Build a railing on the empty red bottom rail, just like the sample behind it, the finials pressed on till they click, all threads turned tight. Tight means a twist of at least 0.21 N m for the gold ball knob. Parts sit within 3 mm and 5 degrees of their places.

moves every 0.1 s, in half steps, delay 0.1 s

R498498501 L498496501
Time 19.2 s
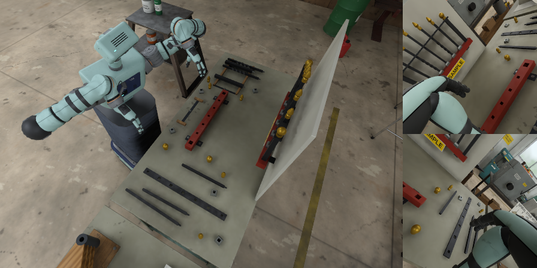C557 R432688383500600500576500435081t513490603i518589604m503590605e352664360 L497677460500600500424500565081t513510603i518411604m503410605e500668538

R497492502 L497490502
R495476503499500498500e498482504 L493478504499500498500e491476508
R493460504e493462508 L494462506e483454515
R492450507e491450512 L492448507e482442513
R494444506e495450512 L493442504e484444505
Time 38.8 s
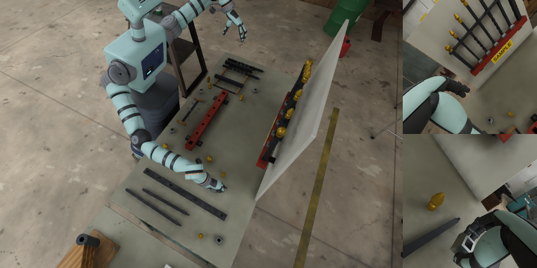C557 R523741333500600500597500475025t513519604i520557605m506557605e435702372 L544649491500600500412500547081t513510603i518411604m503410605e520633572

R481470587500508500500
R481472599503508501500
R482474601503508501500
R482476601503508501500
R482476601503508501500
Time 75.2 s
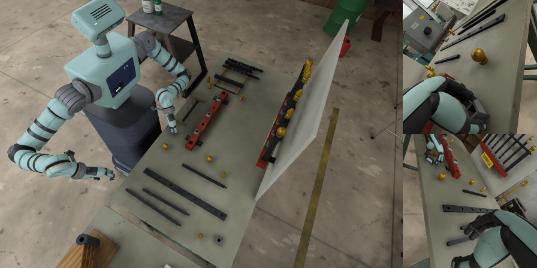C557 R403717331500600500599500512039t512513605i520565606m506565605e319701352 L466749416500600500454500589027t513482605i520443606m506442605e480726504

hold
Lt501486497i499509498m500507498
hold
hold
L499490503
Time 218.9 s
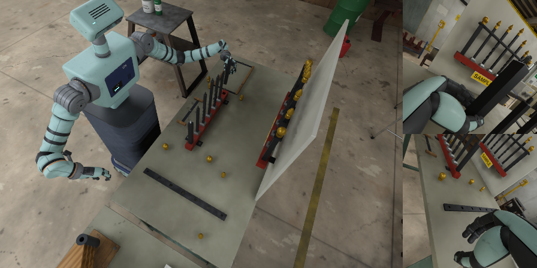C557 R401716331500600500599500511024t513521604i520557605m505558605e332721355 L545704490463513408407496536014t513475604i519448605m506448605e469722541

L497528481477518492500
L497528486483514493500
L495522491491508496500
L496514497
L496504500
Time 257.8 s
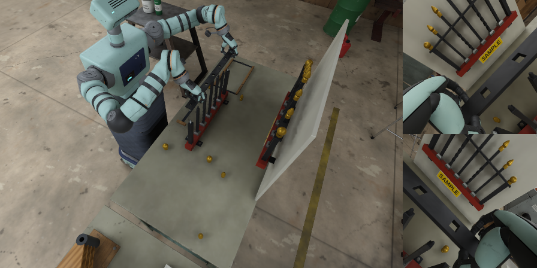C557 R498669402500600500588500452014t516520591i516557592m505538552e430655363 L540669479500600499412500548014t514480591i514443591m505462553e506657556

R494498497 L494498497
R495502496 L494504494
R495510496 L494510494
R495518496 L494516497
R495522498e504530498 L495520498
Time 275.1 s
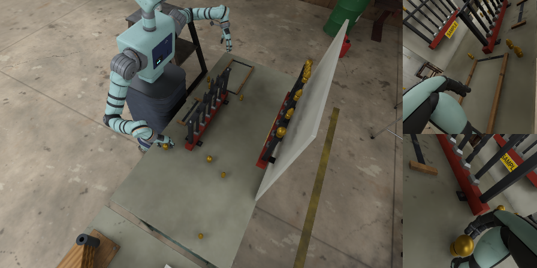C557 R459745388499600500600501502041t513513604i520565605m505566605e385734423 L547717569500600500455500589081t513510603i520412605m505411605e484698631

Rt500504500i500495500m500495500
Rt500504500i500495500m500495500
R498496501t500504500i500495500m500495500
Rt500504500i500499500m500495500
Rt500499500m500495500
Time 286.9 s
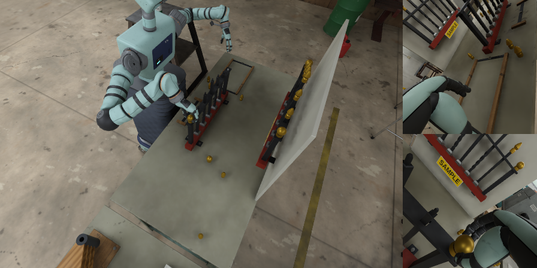C557 R493688393503600495588495453025t512520604i520557605m505556605e409676379 L547717569500600500455500589081t513510603i520412605m505411605e483698631

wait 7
R496498500500518500500
R496500502500540500500
R498500501502562499500e533450498
R496498502502578499500
R498498501500584500500
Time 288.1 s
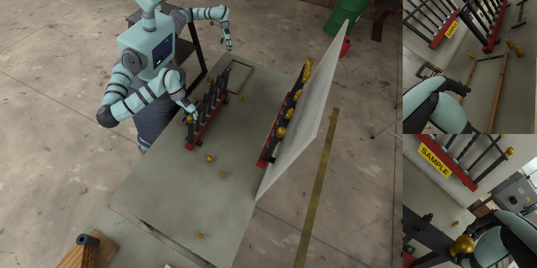C557 R493688393501600495572496430025t512520604i520557605m505556605e413669378 L547717569500600500455500589081t513510603i520412605m505411605e484698631

R498498501498582501500e561416512 Le500500500
R497498499497568499500e548418517
R496498500499552498500e533430519
R496498500502542499500e524426523
R495498498500526500500e513442520
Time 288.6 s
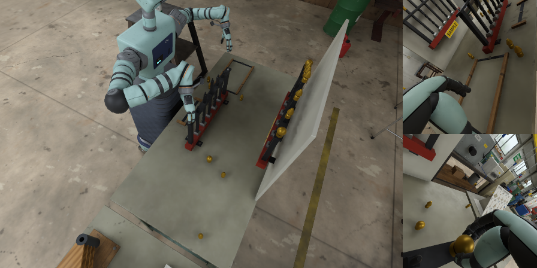C557 R493688393498600495508495400025t512520604i520557605m505556605e427643383 L547717569500600500455500589081t513510603i520412605m505411605e483698631

hold
Rt503515496m501495498
hold
hold
Rt502512497i499493498m500496499
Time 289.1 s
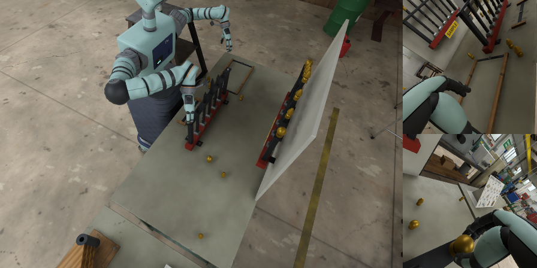C557 R493688393497600495501495400025t512520604i520557605m505557605e428640384 L547717569500600500455500589081t513510603i520412605m505411605e483698631

Rt501504499i500497499m500498499
Rt500499500i500501500m499500500
Rt500499500m500501500
Rt500499500i499502500m500502500
Rt500498500i500502500m500503500
Rt500495500i500506500m500506500
Rt500494500i500507500m500507500
Rt500497500i500505500
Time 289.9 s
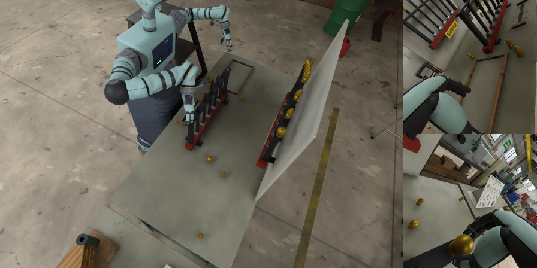C557 R493688393497600495501495400033t512516604i520561605m505561605e428640384 L547717569500600500455500589081t513510603i520412605m505411605e483698631

hold
hold
hold
hold
R498484501t500499500i500501500m500501500e498484505
R498464501t500497500i500504500m500504500e498468513
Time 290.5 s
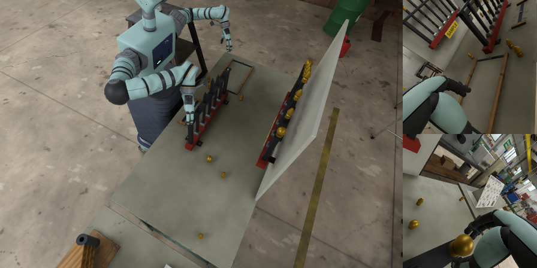C557 R493688393497600495501495400041t512512604i520566605m505566605e428640384 L547717569500600500455500589081t513510603i520412605m505411605e483698631

R500438500499496498500e490462515
R502418495499492498500
R504404486496484497500
R505394479495476496500
R505394472493470495500
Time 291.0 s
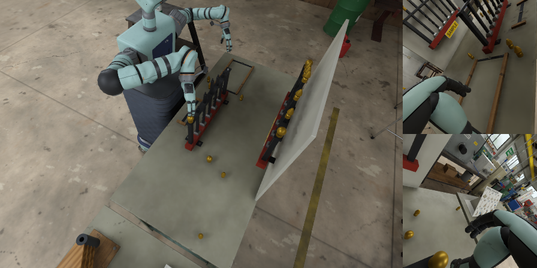C557 R494667391500600493510493401048t512510604i520570605m505569605e424632387 L547717569500600500455500589081t513510603i520412605m505411605e483698631

R505398468493466495500
R505410468493466495500
R504428470493466495500
R504464473494464497500e488528486
R504500477496464500500
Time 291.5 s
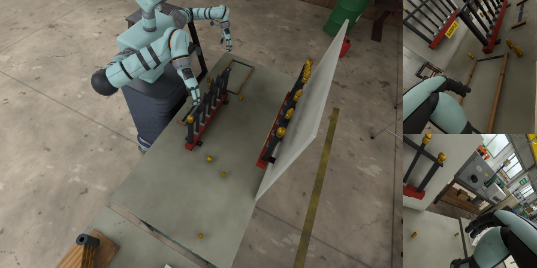C557 R497644383507599488541487410048t512510604i520570605m505570605e419632387 L547717569500600500455500589081t513510603i520412605m505411605e483698631

R503526480496462502500
R502542483496462502500
R502546483496462502500
R502546483499462503500
R500548484499462503500
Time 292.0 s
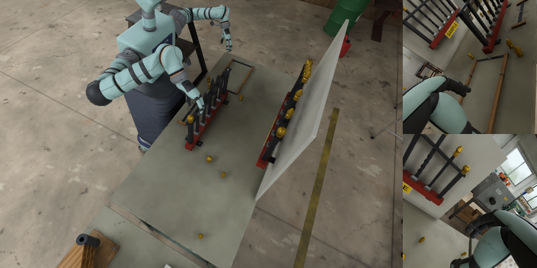C557 R498653378508599488570485430048t512510604i520570605m505570605e412641383 L547717569500600500455500589081t513510603i520412605m505411605e483698631

R500548484497462504500
R502546483497462504500
R502548483499462503500
R505550484499462503500
R507554487499462503500
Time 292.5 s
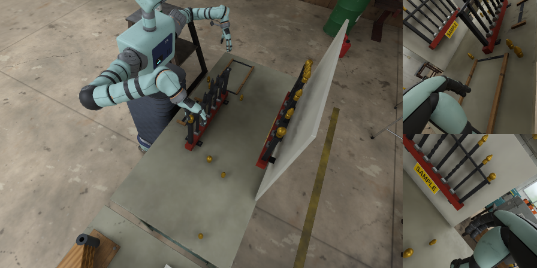C557 R500668373509599489591487460048t512510604i520570605m505570605e404647382 L547717569500600500455500589081t513510603i520412605m505411605e483698631

R513564491499464503500
R519576492500464504500
R523584497501462506500
R527590499503462505500
R528592501503462505500
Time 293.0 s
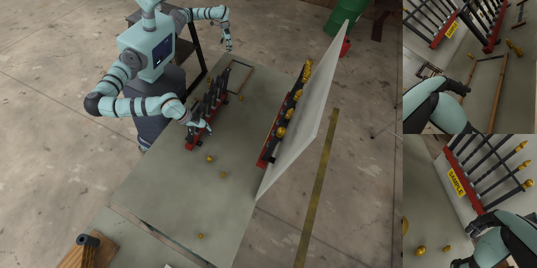C557 R505689371508599493600492495048t512510604i520570605m505570605e405654381 L547717569500600500455500589081t513510603i520412605m505411605e483698631

R528592501503462505500
R527592499501464506500
R527592499501464506500e551554497
R528590501503462505500
R528588501502464504500
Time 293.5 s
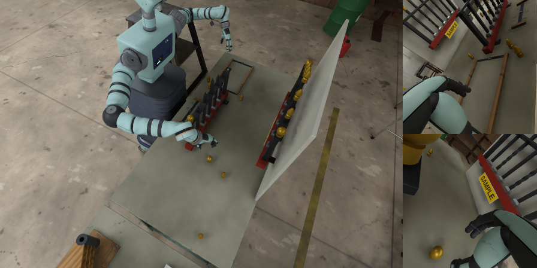C557 R513715371503600498595498530048t512510604i520570605m505570605e418669378 L547717569500600500455500589081t513510603i520412605m505411605e483698631

R523584501500470504500
R518574499500476504500
R510552501499484503500
R504530503498492501500
R498512501
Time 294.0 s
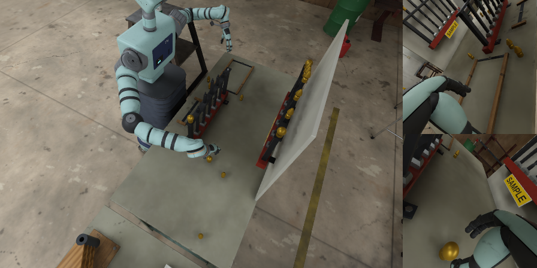C557 R519735371499600500586500552048t512510604i520570605m505570605e432683381 L547717569500600500455500589081t513510603i520412605m505411605e483698631

hold
hold
R500496500
hold
hold
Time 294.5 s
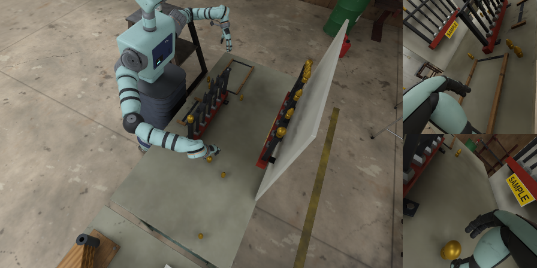C557 R519736371499600500585501552048t512510604i520570605m505570605e433684381 L547717569500600500455500589081t513510603i520412605m505411605e483698631

hold
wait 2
R498510501
R498522501501498497500
R498530501
R498532501500500500500
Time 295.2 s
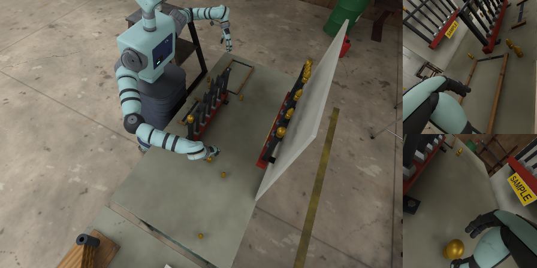C557 R519740371501600500585499553048t512510604i520570605m505570605e433686382 L547717569500600500455500589081t513510603i520412605m505411605e483698631

R498524501
R498512501
R498504501
hold
hold
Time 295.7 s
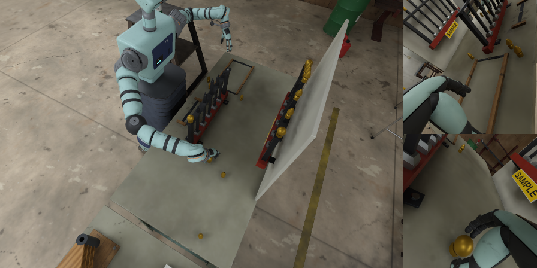C557 R519745371500600500585500553048t512510604i520570605m505570605e434689383 L547717569500600500455500589081t513510603i520412605m505411605e483698631

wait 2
Rt501506500i500495500m500495500
hold
Ri500495500m500495500
Rt500504500i500495500m500495500
Rt500503500i500495500m500495500
Rt500503500i500494500m500495500
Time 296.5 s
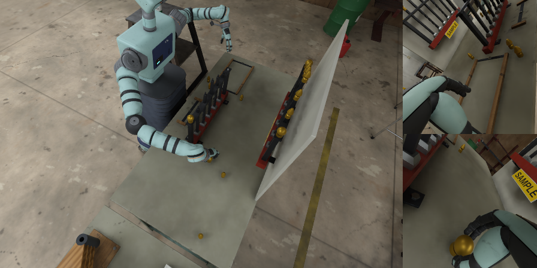C557 R519745371500600500585500553036t513515604i520564606m505563605e434689383 L547717569500600500455500589081t513510603i520412605m505411605e483698631

Rt500503500i500494500m500495500
Rt500504500i500494500m500495500
Rt500499500i500499500m500495500
Rt500503499i500497499m500499499
Rt500509498i499495498m500498498
Rt501516497i499493498m500496498
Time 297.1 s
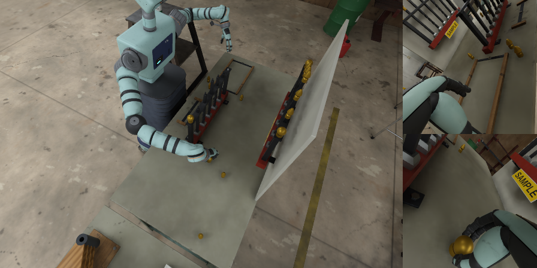C557 R519745371500600500585500553028t513517604i520557606m505557605e434689383 L547717569500600500455500589081t513510603i520412605m505411605e483698631

Ri499493498m500494498
Ri499492498
Rt501514497
hold
hold
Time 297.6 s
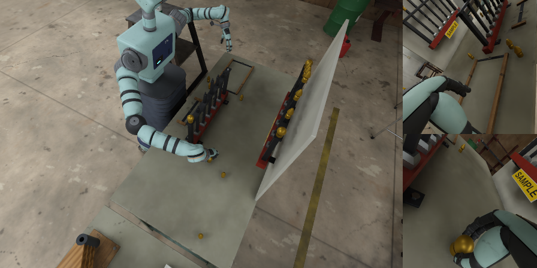C557 R519745371500600500585500553025t513519604i520557605m505557605e434689383 L547717569500600500455500589081t513510603i520412605m505411605e483698631

hold
R498488501
R498476501
R502458504
R507438508501502502500
R516420512502502504500e515456494
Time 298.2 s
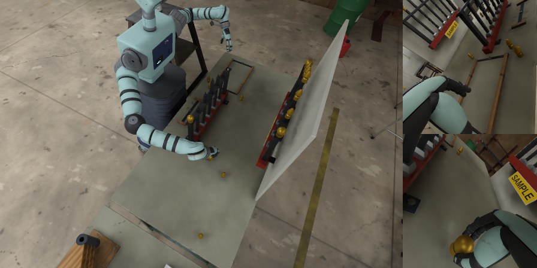C557 R519739371500600500585500552025t513519604i520557605m505557605e433687382 L547717569500600500455500589081t513510603i520412605m505411605e483698631

R523410517505504504500
R529404523506504506500
R531400524504504507500t502515496
R534398525504504507500
R534400525506504506500
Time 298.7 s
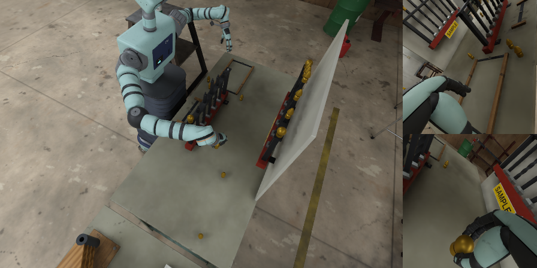C557 R527714376495600504587503549025t513519604i520557605m506557605e440675382 L547717569500600500455500589081t513510603i520412605m505411605e483698631

R532402530506506506500
R531408540504506507500
R529416553501506506500
R526424565500508504500e528454519
R525430575498510505500e525452521
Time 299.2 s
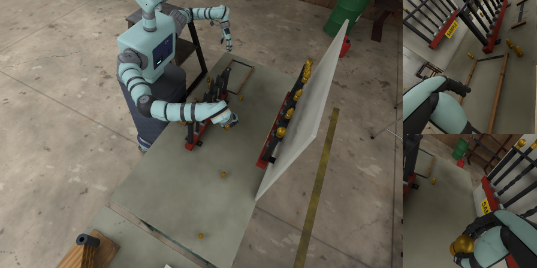C557 R536690388488599507589507544025t513520604i520557605m506557605e451662387 L547717569500600500455500589081t513510603i520412605m505411605e483698631

R523434581498510505500
R523440583498510505500
R520448587499510503500
R516460592498512501500
R511472599497512499500
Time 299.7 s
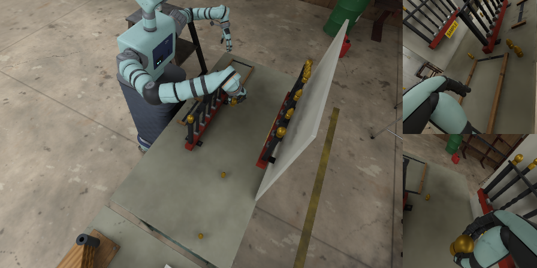C557 R543674411484599507593512535025t513520604i520557605m506557605e458650393 L547717569500600500455500589081t513510603i520412605m505411605e483698631

R507482601495512498500
R504486603495512498500
R503490606496512497500
R503496606497512495500
R499504603497514495500e524472535
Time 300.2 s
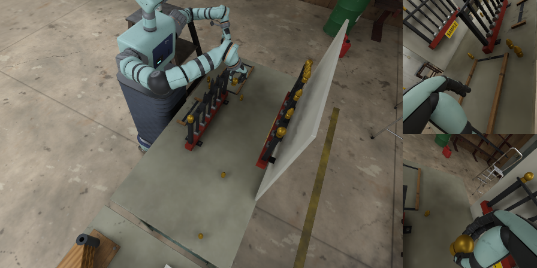C557 R545671440486599504597512523025t513520604i520557605m506557605e464643400 L547717569500600500455500589081t513510603i520412605m505411605e483698631

R494510601496514493500
R491514601497512490500
R491520601497512490500t503514496i499491498
R491522601497512490500
R491524596499512489500
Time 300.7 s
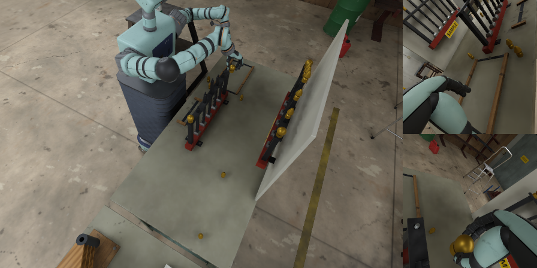C557 R545676468494600501599506510025t514520604i520557605m506557605e471636410 L547717569500600500455500589081t513510603i520412605m505411605e483698631

R491526580500510491500
R491526559499506494500
R493520533500504496500
R495514512
R496506502
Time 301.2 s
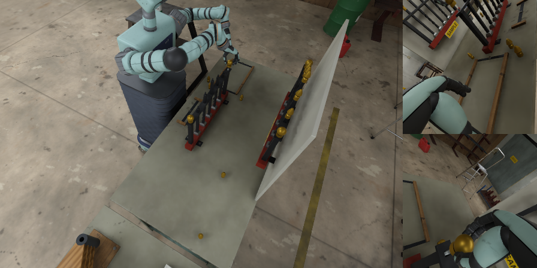C557 R544684485500600500600500503025t514520604i521557605m506557605e477633422 L547717569500600500455500589081t513510603i520412605m505411605e483698631

hold
hold
Rt500514497
hold
hold
hold
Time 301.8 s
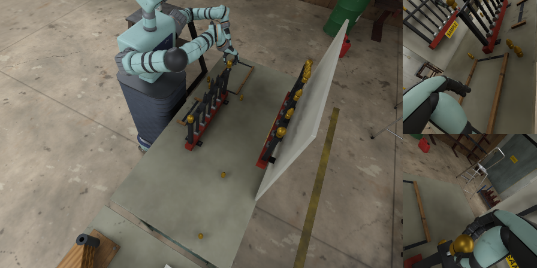C557 R544684486500600500600500503025t514519604i521557605m506557605e478634423 L547717569500600500455500589081t513510603i520412605m505411605e483698631

hold
hold
R496496500
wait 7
R493498499500500496500
R487502498501500493500
